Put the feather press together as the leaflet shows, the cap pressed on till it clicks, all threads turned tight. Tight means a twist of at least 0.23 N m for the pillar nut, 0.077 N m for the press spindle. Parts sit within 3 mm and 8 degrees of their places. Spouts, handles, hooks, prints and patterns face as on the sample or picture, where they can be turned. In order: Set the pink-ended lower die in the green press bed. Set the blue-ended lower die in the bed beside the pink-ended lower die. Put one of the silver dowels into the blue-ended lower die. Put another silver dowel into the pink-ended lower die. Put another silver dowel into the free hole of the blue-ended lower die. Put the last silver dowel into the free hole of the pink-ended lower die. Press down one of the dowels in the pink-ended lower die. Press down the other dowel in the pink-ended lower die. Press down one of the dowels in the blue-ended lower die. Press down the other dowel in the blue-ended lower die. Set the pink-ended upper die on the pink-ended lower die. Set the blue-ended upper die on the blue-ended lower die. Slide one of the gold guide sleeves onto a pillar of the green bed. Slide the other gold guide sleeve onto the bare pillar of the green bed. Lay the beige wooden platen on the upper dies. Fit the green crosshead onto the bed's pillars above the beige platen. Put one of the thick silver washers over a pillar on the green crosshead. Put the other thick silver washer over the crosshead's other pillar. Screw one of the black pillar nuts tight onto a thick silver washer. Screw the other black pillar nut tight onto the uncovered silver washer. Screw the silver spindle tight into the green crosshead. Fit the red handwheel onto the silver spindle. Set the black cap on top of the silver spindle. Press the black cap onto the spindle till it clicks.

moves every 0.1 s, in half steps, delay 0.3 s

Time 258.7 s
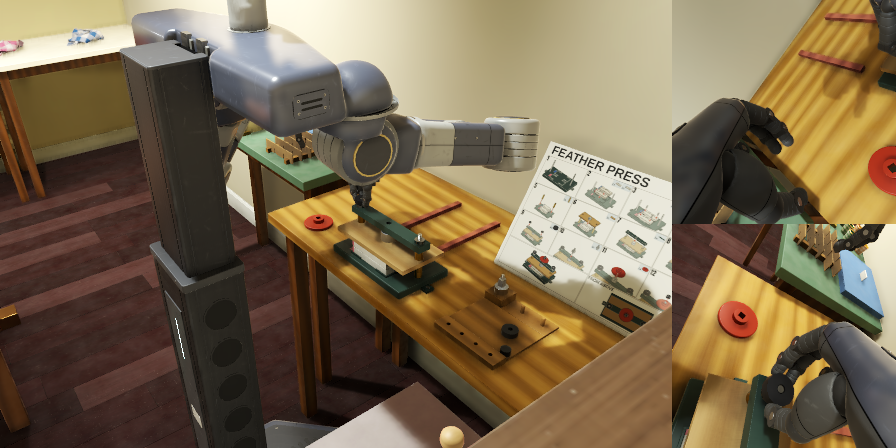C531 R509670563500600500466500594024t514527624i524566625m506566625r490540564l479540558e569602481 L479653612500600499401500484044t515483624i524424625m506423625r490459566l479461559e418652566

Rr500500497l500500498
hold
Rt507540481r500501497l500500498
hold
Rr500501497l500501498
hold
R498498496500508500500e498500504
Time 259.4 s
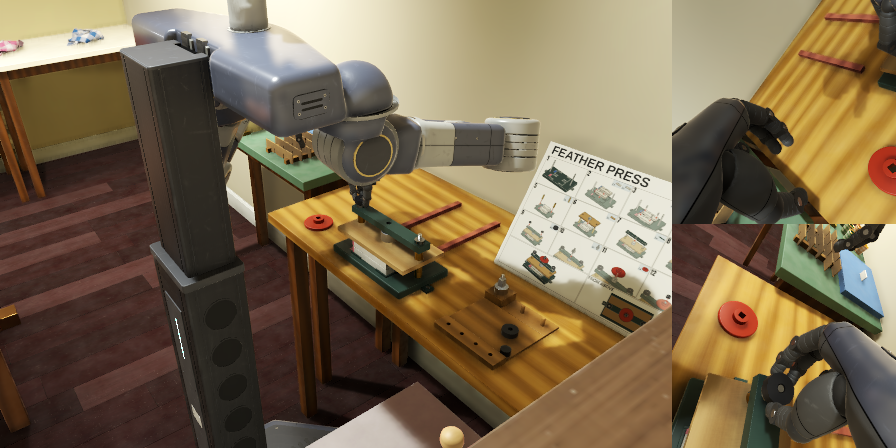C531 R509670563500600500466500594023t514528624i525566625m505565625r490541558l479540553e569602481 L479653612500600499401500484044t515483624i524424625m506423625r490459566l479461559e418652566

R498500496500530500500r499501499l500501499e496512504
R498500496500548500500
R498498496500556500500
R500498498500548498500t513539481m500479490r500501499
R502498498500528498500
R504498496500510500500t519539481
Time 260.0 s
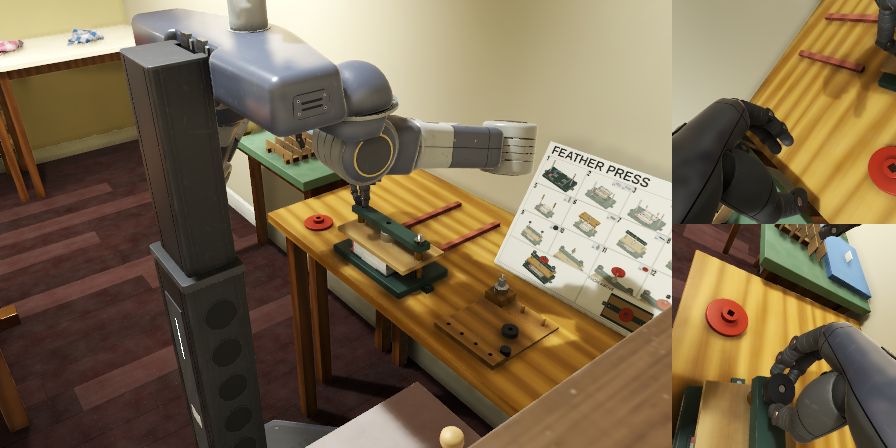C531 R509670563500600500490500599022t508529623i526565625m506567625r490542556l478542551e567608482 L479653612500600499401500484044t515483624i524424625m506423625r490459566l479461559e417652566

hold
Rt521540481m497477490
R500498496500500500500
Rt522540480i494481492m497477489
hold
